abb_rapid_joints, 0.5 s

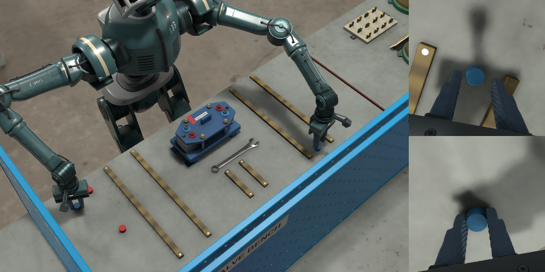R joints 62 102 -99 115 -102 54 44, 247 -487 832, 0 0 -100, -45 -89 0, 24. L joints 84 36 -111 48 106 -61 19, 616 350 858, 13 -7 -99, 17 -98 9, 36. Torso joints 426. Base. Camera 1199 -696 2364, -47 39 -80, 64 77 0
T_ROB_R: MoveAbsJ [61.7,101.5,-99.2,114.7,-101.7,54.4,43.5], vmax, fine, tool0;
T_ROB_R: g_MoveTo 23.9;
T_ROB_L: MoveAbsJ [84.3,36.1,-111.0,48.4,105.9,-60.9,19.5], vmax, fine, tool0;
T_ROB_L: g_MoveTo 36.1;
Set_torso [426.4];
Set_base [0.0,0.0,0.0];

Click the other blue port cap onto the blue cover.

T_ROB_R: MoveAbsJ [61.6,101.4,-99.3,114.8,-101.9,54.2,43.7], vmax, fine, tool0;
T_ROB_R: g_MoveTo 0.2;
T_ROB_L: MoveAbsJ [83.0,36.1,-109.0,47.8,104.5,-61.2,-19.0], vmax, fine, tool0;
Set_torso [427.4];
